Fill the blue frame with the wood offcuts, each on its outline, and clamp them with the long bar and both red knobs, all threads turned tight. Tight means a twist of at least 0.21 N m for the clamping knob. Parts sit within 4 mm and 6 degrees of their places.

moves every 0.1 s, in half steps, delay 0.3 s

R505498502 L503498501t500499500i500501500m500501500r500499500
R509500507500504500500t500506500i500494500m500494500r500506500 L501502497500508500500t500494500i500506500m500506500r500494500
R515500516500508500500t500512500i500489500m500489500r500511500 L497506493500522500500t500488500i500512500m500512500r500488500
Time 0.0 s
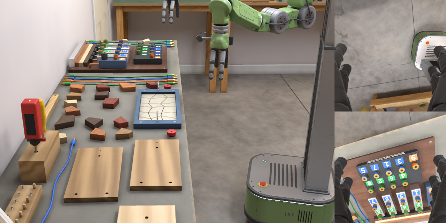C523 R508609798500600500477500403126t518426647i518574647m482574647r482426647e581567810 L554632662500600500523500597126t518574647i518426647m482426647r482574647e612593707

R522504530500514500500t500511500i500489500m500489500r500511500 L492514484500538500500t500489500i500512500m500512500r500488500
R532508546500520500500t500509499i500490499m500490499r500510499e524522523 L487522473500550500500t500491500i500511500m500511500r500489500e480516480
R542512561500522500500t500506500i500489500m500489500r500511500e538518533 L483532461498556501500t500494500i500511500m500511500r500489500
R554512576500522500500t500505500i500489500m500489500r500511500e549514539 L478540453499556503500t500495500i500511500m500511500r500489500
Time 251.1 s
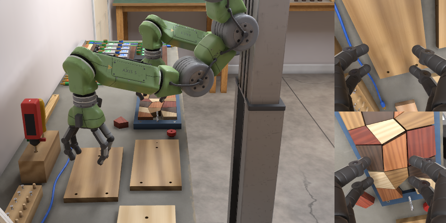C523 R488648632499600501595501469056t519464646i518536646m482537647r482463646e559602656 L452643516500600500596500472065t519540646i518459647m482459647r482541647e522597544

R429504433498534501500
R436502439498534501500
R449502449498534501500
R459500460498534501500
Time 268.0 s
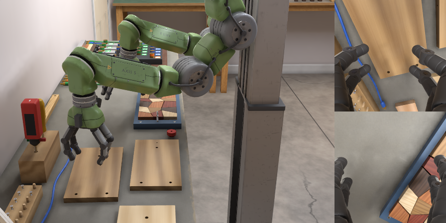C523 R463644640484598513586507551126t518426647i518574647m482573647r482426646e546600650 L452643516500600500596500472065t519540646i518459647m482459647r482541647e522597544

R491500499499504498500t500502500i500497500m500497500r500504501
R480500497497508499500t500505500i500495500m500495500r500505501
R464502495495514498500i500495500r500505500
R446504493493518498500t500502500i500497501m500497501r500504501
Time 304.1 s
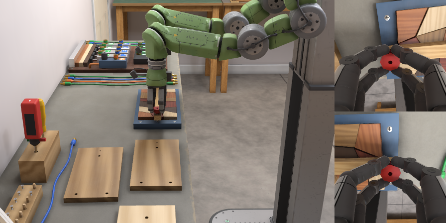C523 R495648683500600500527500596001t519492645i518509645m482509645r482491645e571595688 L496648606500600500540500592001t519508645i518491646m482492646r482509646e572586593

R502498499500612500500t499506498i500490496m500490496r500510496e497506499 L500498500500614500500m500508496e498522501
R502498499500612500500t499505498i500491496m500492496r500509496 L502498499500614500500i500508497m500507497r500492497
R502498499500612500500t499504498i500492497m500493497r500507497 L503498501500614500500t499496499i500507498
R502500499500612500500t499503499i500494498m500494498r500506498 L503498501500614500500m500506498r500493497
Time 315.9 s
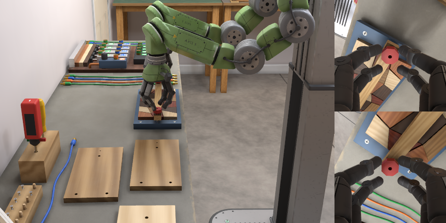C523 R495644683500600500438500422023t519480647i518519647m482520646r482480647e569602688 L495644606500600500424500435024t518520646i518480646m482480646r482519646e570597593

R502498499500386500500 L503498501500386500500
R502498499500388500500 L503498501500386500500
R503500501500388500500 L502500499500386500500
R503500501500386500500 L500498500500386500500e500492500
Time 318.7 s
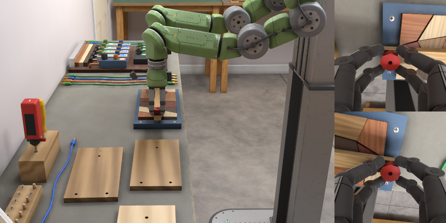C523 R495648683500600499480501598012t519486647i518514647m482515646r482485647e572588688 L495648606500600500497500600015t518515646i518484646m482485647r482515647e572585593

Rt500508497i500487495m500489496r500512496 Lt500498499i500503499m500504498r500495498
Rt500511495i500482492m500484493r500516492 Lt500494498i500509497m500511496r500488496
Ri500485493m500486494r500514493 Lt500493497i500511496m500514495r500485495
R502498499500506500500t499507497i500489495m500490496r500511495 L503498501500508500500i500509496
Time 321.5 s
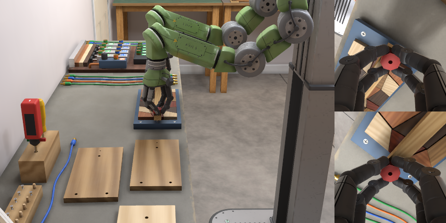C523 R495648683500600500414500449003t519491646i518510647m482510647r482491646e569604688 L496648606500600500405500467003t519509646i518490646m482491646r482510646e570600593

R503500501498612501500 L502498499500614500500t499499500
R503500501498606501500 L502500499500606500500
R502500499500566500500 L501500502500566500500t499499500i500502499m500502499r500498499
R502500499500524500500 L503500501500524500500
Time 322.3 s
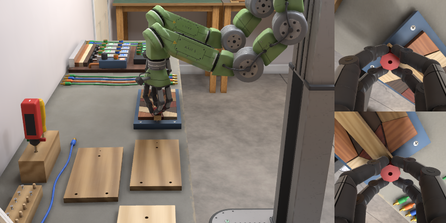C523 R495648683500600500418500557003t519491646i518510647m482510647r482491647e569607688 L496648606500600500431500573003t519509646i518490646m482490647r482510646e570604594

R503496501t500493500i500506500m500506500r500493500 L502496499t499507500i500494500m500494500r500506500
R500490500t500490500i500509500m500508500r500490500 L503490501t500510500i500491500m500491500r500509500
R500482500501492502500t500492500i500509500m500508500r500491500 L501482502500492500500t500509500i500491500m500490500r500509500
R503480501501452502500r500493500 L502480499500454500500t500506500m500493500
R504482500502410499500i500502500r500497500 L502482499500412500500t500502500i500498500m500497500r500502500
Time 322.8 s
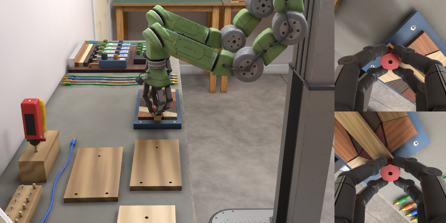C523 R495647683500600500418500557014t519485646i518514647m482515646r482485646e569607688 L496647606500600500432500573014t518515646i518485646m482486646r482514646e569604594

R502486499502392499500r500499500 L502488499501390502500
R502494499500388500500r500501500 L503494501500386500500t500499500
R502498499500386500500 L502498499500386500500
R500500500500386500500 L502500499500388500500
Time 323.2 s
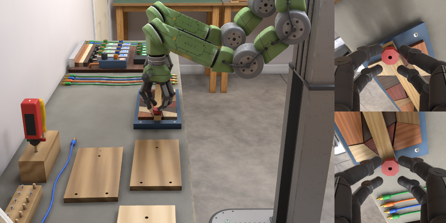C523 R495644683500600500400500506023t519480647i518520647m482520646r482480646e569604688 L496644606500600500404500526024t519520646i518480646m482480647r482520646e570600594

R502500499500386500500 L502500499500388500500
R502498499500386500500 L503498501500388500500
R503498501500386500500 L501498502500386500500
R503498501500386500500 L502500499500386500500e500490500
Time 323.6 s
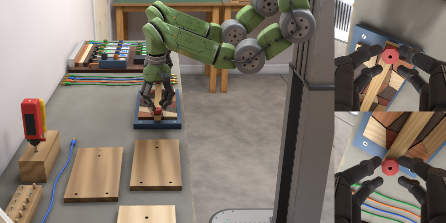C523 R495644683500600500430500428023t519480647i518520647m482520646r482480646e569601688 L496644606500600500416500445023t519520646i518480646m482480647r482519646e570596593

R502500499500388500500 L502500499500388500500
R502500499501386502500 L502498499501388502500
R502500499501386502500 L502498499500386500500
R502498499500386500500 L502498499500386500500
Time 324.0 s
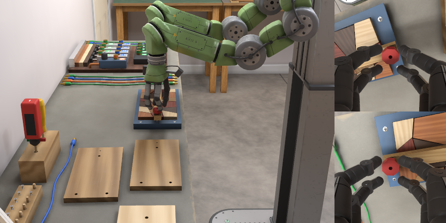C523 R495644683500600500518500402023t519480647i518520647m482520646r482480646e570597688 L496644606500600500496500400023t519520646i518480646m482480647r482519646e571593593

R502498499500386500500 L502500499500388500500
R503498501501386502500 L503498501501388502500
R503500501501386502500 L503498501500386500500
R502500499500386500500 L502498499500386500500
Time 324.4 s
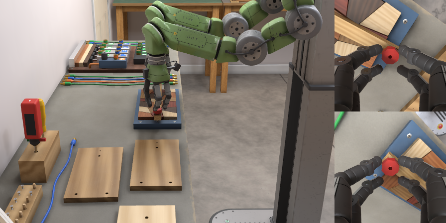C523 R494644683500600500580500441023t519480647i518520647m482520646r482480646e570594688 L496644606500600500565500424023t519520646i518480646m482480647r482519646e571589593

R502498499500388500500e498494501 L502500499500388500500e500490500
R502498499501388502500 L502500499501388502500
R503498501501386502500e502498499 L502498499501388502500e500494500
R503498501500386500500 L502498499500386500500
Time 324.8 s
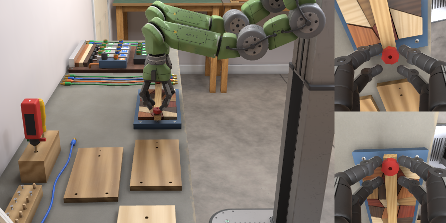C523 R495644683500600500598500521023t519480647i518520647m482520646r482480646e571591688 L496644606500600500600500499023t519520646i518480646m482480647r482519646e571586593

R502498499500388500500 L503498501500388500500e498500501
R502500499500386500500e500492500 L503500501500388500500e498506501
R502504499500386500500 L502504499500388500500
R502508499500394500500 L502508499500394500500e500498500
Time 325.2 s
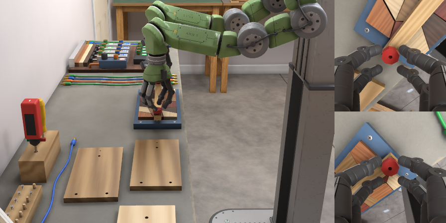C523 R495644683500600500539500592023t519480647i518520647m482520646r482480646e571590688 L496644606500600500559500580023t519520646i518480646m482480647r482519646e572584593

R503516501501434502500 L502516499500434500500e500508500
R503524501501476502500 L502522499500476500500
R502516499 L503516501
hold
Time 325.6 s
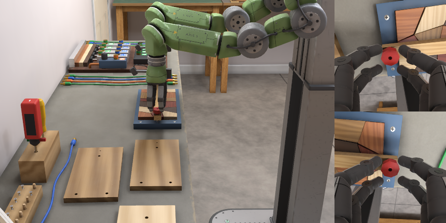C523 R495647683500600500478500598023t519480647i518520647m482520646r482480646e572589688 L496647606501600500502500600023t519520646i518480646m482480647r482519646e572585593

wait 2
Rt500503500i500497500m500498500r500502500 Lt500498500i500502500m500503500r500498500
Rt500505500i500495500m500495500r500505500 Lt500496500i500504500m500505500r500496500
Rt500505500i500495500 Lt500496500i500504500r500496500
Rt500505500i500495500m500495500r500505500 Lt500496500i500505500m500505500r500495500
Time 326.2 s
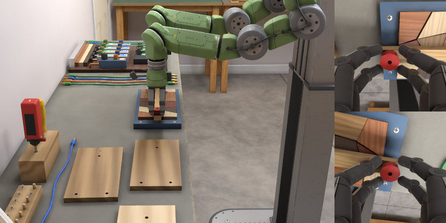C523 R495648683500600500478500598023t519480647i518520647m482520646r482481646e572590688 L496648606500600500502500600023t519519646i518480646m482480647r482519646e572586593

Rt500505500i500495500m500495500r500505500 Lt500496500i500505500m500505500r500495500
Ri500495500m500495500r500505500 Lt500496500i500505500m500505500r500495500
Rt500502499i500497499m500497499r500503499 Lt500499500i500501500m500502500r500499500
Rt500506498i500491497m500491497r500508497 Lt500495498i500508497m500508497r500493497
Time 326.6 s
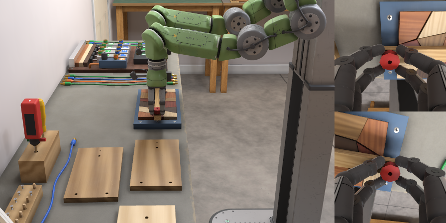C523 R495648683500600500478500598010t519487647i518513647m482514647r482486647e572590688 L496648606500600500502500600012t519514646i518486647m482486647r482514646e572586593

Rt500509496i500487494m500487494r500513494 Lt500490496i500514494m500515494r500486494
Rm500488495r500512495 Lt500488495i500517492m500518492r500484493
R502498499500508500500m500490496r500510496 L502498499501508502500i500515493m500515493
R502498499500548500500t499505498i500491496m500492497r500509497 L502498499501546502500r500487494
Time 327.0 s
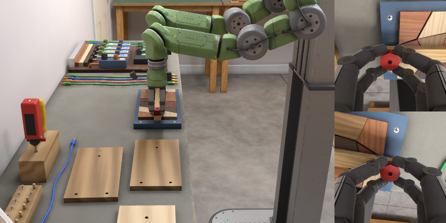C523 R495648683500600500478500598001t519492646i518509646m482510645r482490645e572590688 L496648606501600500502500600003t519509645i518490646m482491646r482508645e572586593

R503498501500590500500r500508497 L500498500498588501500i500514494
R503498501500610500500 L500498500498610501500
R502498499500614500500t499506498i500490496m500491496r500509496 L501498502500614500500
R502498499500614500500m500490496r500510496 L501498502500614500500
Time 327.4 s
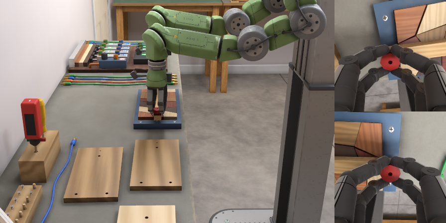C523 R495648683500600500523500597000t519492645i518508645m482509645r482491646e572591688 L496649606500600499545501589000t519508645i518491645m482493645r482508645e572587593

R502498499500614500500 L503498501500612500500
R503498501500614500500m500491497r500509497e500488500 L503498501500612500500e498522501
R503498501500612500500t499504498i500492497m500493497r500507497 L503498501500614500500
R503498501500612500500t500503499i500494498m500495498r500505498 L503498501500614500500
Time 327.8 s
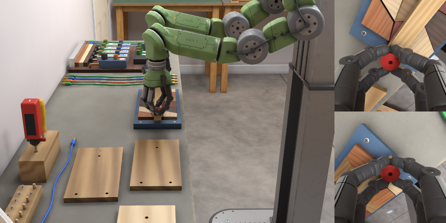C523 R495648683500600500583500556000t519493646i518508646m482509645r482491646e571595688 L496649606500600500593500536000t519507645i518491645m482493645r482508645e572590593

R502498499500614500500t500502500i500496499m500496499r500504499 L503498501500612500500
R502498499500614500500t499501500i500497499m500497499r500503499 L503498501499612498500
R503500501500614500500t499500499i500498499m500498499r500502499 L503498501499614498500
R503500501500614500500t499500499m500498499r500502499 L503498501500614500500
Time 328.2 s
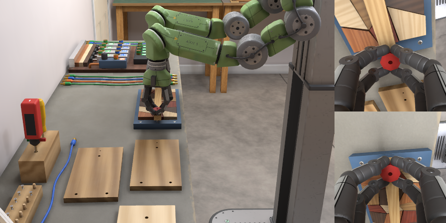C523 R495648683500600500597500475001t519492646i518509646m482510646r482491646e571595688 L496649606499600500589501454000t519507645i518491645m482493645r482508645e572594593

R502500499500614500500i500499500m500498500 L502498499500614500500
R503500501500614500500t500501500i500497499m500496499r500503499e496508500 L502498499498614501500e496520501
R501498502500614500500t500504499i500494498m500493498r500506498 L502498499498612501500
R502500499500614500500 L502498499500612500500
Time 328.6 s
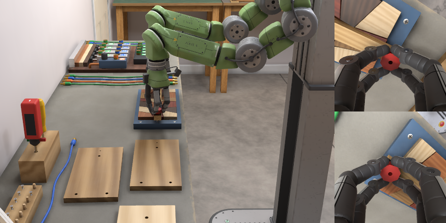C523 R495648683500600500545500410002t519491646i518509646m482510646r482491646e571598688 L496649606500600500524500403000t519507645i518491645m482493645r482508645e571596593

R502500499500614500500t499502499i500495498m500494498r500505498 L502498499500614500500
R503500501500614500500i500496499m500496499r500504499 L502498499500614500500
R503500501500614500500t499501500i500498499m500497499r500503499 L502498499500612500500
R503500501500614500500t499500500m500498499r500502499 L502498499500612500500
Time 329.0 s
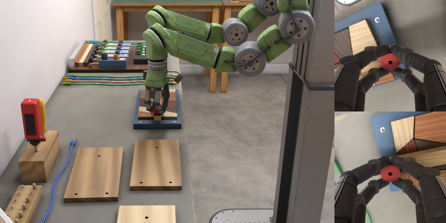C523 R495648683500600500452500412001t519492646i518509646m482509646r482491646e570601688 L496649606500600500434500425000t519507645i518491645m482493645r482508645e571600593

R501500502500614500500i500499499 L502498499498614501500
R500500500500614500500r500501500 L502498499498614501500
R503500501500614500500m500499500 L502498499500614500500
R503500501498614501500i500499500 L502498499500612500500
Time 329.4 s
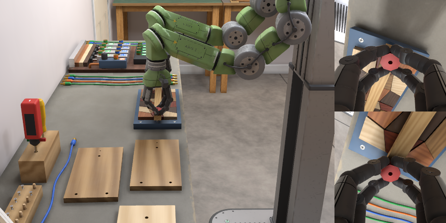C523 R495648683500600500405500468002t519491646i518509646m482510646r482491646e570604688 L496649606500600500401500488000t519507645i518491645m482493645r482508645e570602593

R503500501500606500500 L500496500500606500500
R503498501500566500500 L500496500500566500500
R503500501500524500500 L500498500500524500500
hold
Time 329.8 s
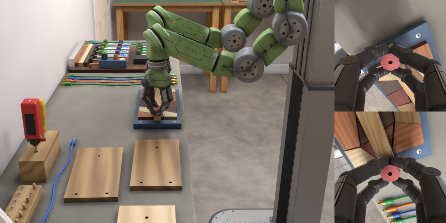C523 R495648683500600500416500554002t519491646i518509646m482510647r482490647e569607688 L496649606500600500429500570000t519507645i518491645m482493645r482508645e570605594

hold
R502498499t499500500r500501499 L500496500t499493497
R502496499t500497500i500502500m500501500r500498500 L500494500t499498499i500508497m500507497r500493497
R503490501t500493500i500507500m500506500r500494500 L500488500t499506501i500497500m500496500r500503500
R503482501500492500500t500490500i500510500m500509500r500491500 L500480500501490502500t499511501i500490501m500489501r500511501
R502478499500452500500t500492500i500509500m500508500r500491500 L500474500501452502500t499511501i500489501m500488501r500511501e494494502
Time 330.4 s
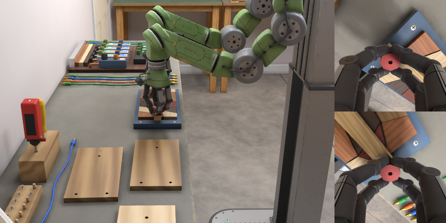C523 R495648683500600500418500558003t519491646i518510647m482511647r482490646e569607688 L496649606500600500432500573000t519507645i518491645m482493645r482508645e569605594

R502480499500410500500 L502476499500410500500t499508501i500490501m500490501r500511501
R502488499500392500500i500502500r500498500 L503488501500388500500t500503501i500496501m500495501r500505501
R502496499500388500500 L504498500500386500500m500499500r500501500
R502498499500388500500 L503500501500386500500i500501500r500499500
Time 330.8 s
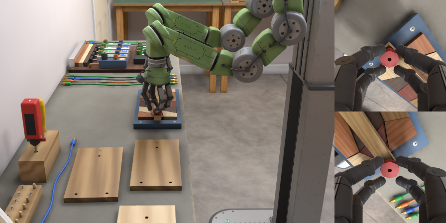C523 R495644683500600500404500526023t519481646i518519647m482519647r482481647e568604688 L495644606500600500411500546023t518519646i518481647m482481646r482519646e569603594

R502498499500388500500 L502498499500386500500t500499500m500501500
R503500501500388500500 L502498499500388500500
R503500501500386500500 L502500499500386500500
R502498499500388500500 L502500499500386500500
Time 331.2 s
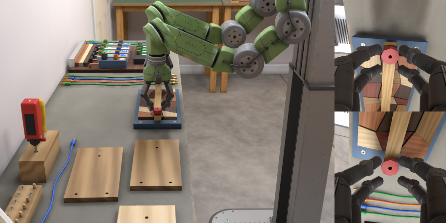C523 R495644683500600500411500455024t519480646i518520647m482520647r482480647e569601688 L496644606500600500404500473024t518520647i518480647m482480647r482520646e570599594

R502498499500388500500 L503498501501386502500
R502500499500386500500 L503498501501386502500
R502500499500388500500e500494500 L502498499500386500500e500490500
R502498499500388500500 L502498499500386500500
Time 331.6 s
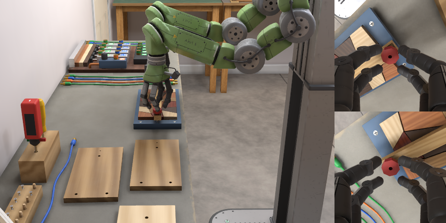C523 R495644683500600500474500403024t519480646i518520647m482520647r482480647e570598688 L496644606500600500457500410023t518519647i518480647m482480647r482520646e571596593

R500498500500386500500 L502500499501386502500
R503498501500388500500 L502500499501386502500
R503498501500388500500 L503498501503386501500
R502498499499388503500 L503498501502388499500
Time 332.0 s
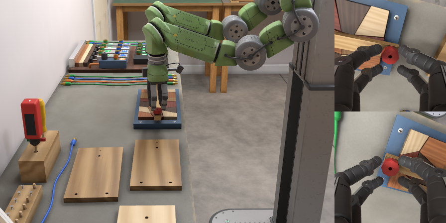C523 R495644683500600500556500417024t519480646i518520647m482520647r482480647e570596688 L496644606500600499540500408023t518519647i518480647m482480647r482520646e571593593

R502500499499388503500 L502498499500388500500
R503500501500388500500 L502498499500386500500
R503498501502388499500 L502500499501386502500e500490500
R502498499500386500500 L502500499501386502500
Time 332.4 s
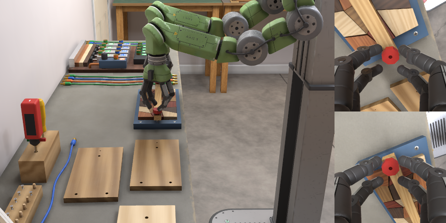C523 R495644683500600500600500497024t519480646i518520647m482520647r482480647e571593688 L496644606500600500598500480023t518519647i518480647m482480647r482520646e571588593

R502498499500386500500 L500498500501386502500
R502500499501388502500 L503500501500386500500
R502498499499388503500e502496499 L503498501500386500500e498496501
R503502501500388500500 L502502499500386500500
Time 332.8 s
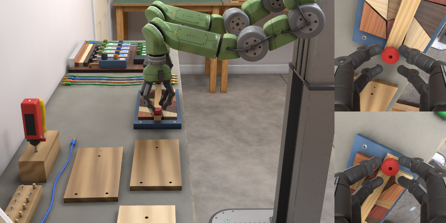C523 R495644683501600500569500573024t519480646i518520647m482520647r482480647e571589688 L496644606500600500580500561023t518519647i518480647m482480647r482520646e572585593

R503508501500394500500 L502508499500394500500
R502518499500434500500 L502516499501434502500
R502524499500476500500 L502522499501476502500
R502514499 L502516499
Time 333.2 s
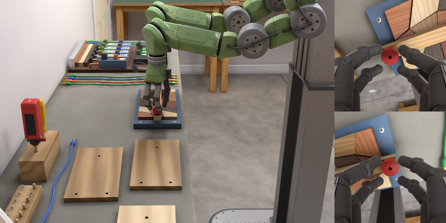C523 R495645683500600500493500600024t519480646i518520647m482520647r482480647e572587688 L496645606500600500508500600023t518519647i518480647m482480647r482520646e572583593

hold
L503500501
hold
hold
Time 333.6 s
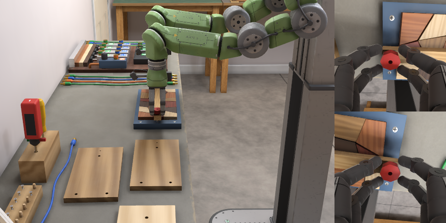C523 R495648683500600500482500598024t519480646i518520647m482520647r482480647e572588688 L495648606500600500498500600023t518519647i518480647m482480647r482520646e572584593

hold
R502500499t500504500i500495500m500495500r500505500 Lt500495500i500506500m500505500r500496500
hold
Rt500504500i500495500m500495500r500505500 Lt500495500i500506500m500505500r500496500
Rt500504500i500495500m500494500r500505500 Lt500495500i500506500m500505500r500496500
